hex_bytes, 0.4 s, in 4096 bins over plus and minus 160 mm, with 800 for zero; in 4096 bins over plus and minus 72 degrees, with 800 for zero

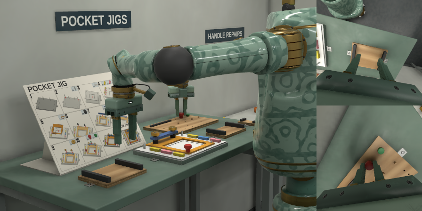R 94 441 2119, -1 100 0, 98 0 22, 23. L -102 353 1357, 0 100 0, -63 0 -78, 50. Base. Camera 479, 0 19 98, 100 2 0

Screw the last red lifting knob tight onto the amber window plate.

71F7EA6C97FE8016B0FFB8008008008008008008BE800800800
